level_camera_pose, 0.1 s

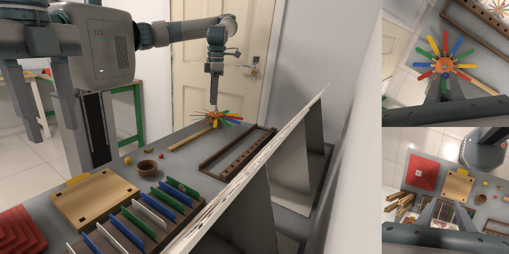R -237 143 325, 0 100 0, 49 0 87, 50. L 101 235 854, 0 100 0, 3 0 -100, 21. Base. Camera 356, 1 39 92, 100 -2 0
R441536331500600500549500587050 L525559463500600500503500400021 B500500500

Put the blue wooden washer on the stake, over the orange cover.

L526559463500600500503500400001
